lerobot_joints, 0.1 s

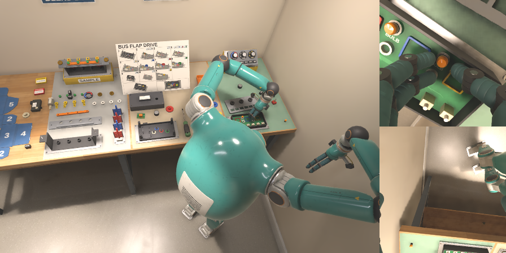R joints 2 132 20 126 -49 75 62, 290 -301 245, 0 0 -100, -93 36 0, 126, tips 0 -75 146, 12 74 147, -12 74 147. L joints 86 48 -79 101 -89 86 67, 421 124 37, -10 6 -99, 99 -4 -10, 16, tips 0 18 145, 12 -16 147, -12 -14 146. Torso joints 485. Base. Camera -530 -185 1217, 43 35 -83, 72 -68 8
{"right_j1.pos": 2.3, "right_j2.pos": 132.3, "right_j3.pos": 19.7, "right_j4.pos": 126.4, "right_j5.pos": -48.8, "right_j6.pos": 74.7, "right_j7.pos": 62.1, "right_grip.pos": 100, "right_thumb_x.pos": 0.0, "right_thumb_y.pos": -74.9, "right_thumb_z.pos": 145.6, "right_index_x.pos": 11.5, "right_index_y.pos": 73.6, "right_index_z.pos": 146.7, "right_middle_x.pos": -11.5, "right_middle_y.pos": 73.6, "right_middle_z.pos": 146.7, "left_j1.pos": 85.6, "left_j2.pos": 47.9, "left_j3.pos": -79.3, "left_j4.pos": 100.6, "left_j5.pos": -89.3, "left_j6.pos": 85.6, "left_j7.pos": 67.3, "left_grip.pos": 12, "left_thumb_x.pos": 0.0, "left_thumb_y.pos": 17.5, "left_thumb_z.pos": 144.6, "left_index_x.pos": 11.5, "left_index_y.pos": -15.9, "left_index_z.pos": 146.7, "left_middle_x.pos": -11.5, "left_middle_y.pos": -14.4, "left_middle_z.pos": 146.0, "t1.pos": 484.6, "forward.pos": 0.0, "left.pos": 0.0, "turn_left.pos": 0.0}

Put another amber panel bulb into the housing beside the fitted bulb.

{"right_j1.pos": 2.5, "right_j2.pos": 132.3, "right_j3.pos": 19.7, "right_j4.pos": 126.5, "right_j5.pos": -48.8, "right_j6.pos": 74.8, "right_j7.pos": 62.2, "right_grip.pos": 100, "right_thumb_x.pos": 0.0, "right_thumb_y.pos": -74.9, "right_thumb_z.pos": 145.6, "right_index_x.pos": 11.5, "right_index_y.pos": 73.6, "right_index_z.pos": 146.8, "right_middle_x.pos": -11.5, "right_middle_y.pos": 73.6, "right_middle_z.pos": 146.8, "left_j1.pos": 86.5, "left_j2.pos": 49.0, "left_j3.pos": -78.4, "left_j4.pos": 101.9, "left_j5.pos": -88.4, "left_j6.pos": 86.1, "left_j7.pos": 67.6, "left_grip.pos": 15, "left_thumb_x.pos": 0.0, "left_thumb_y.pos": 21.0, "left_thumb_z.pos": 145.5, "left_index_x.pos": 11.5, "left_index_y.pos": -15.8, "left_index_z.pos": 146.2, "left_middle_x.pos": -11.5, "left_middle_y.pos": -15.7, "left_middle_z.pos": 146.9, "t1.pos": 484.6, "forward.pos": 0.0, "left.pos": 0.0, "turn_left.pos": 0.0}
